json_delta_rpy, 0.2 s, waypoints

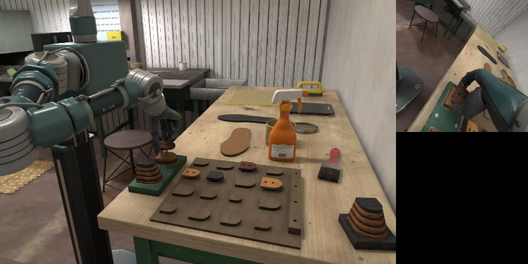R 319 -23 978, 1 0 -100, -15 99 0, 46, tips 15 15 124, 23 77 125, 7 77 125, -10 43 56, -22 41 51. Camera 781 -703 1314, -42 84 -35, 90 44 -3

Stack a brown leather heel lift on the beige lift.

{"arm": {"position": {"x": -0.2, "y": -0.6, "z": -10.2}, "grip": 0.33, "thumb": {"thumb_x": 0.9, "thumb_y": 12.3, "thumb_z": -0.9}, "index": {"index_x": -0.6, "index_y": -6.2, "index_z": -0.7}, "middle": {"middle_x": -0.2, "middle_y": -6.2, "middle_z": -1.2}, "ring": {"ring_x": -0.1, "ring_y": 0.3, "ring_z": -0.3}, "little": {"little_x": 0.6, "little_y": -0.8, "little_z": 0.8}}}
